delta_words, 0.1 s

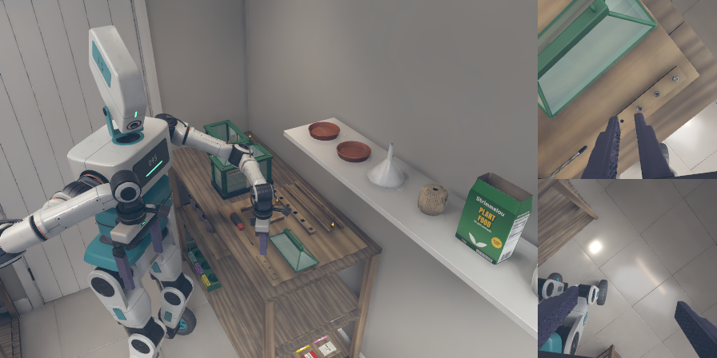R -332 817 797, 0 100 0, -32 0 -95, 128. L -21 1089 1147, 0 100 1, -7 1 -100, 20. Base. Camera 1159, 0 56 83, 100 0 0

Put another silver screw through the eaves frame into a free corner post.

R right 0 tipaway 0 L right 5 down 9 near 17 tipnear 1 ccw 2
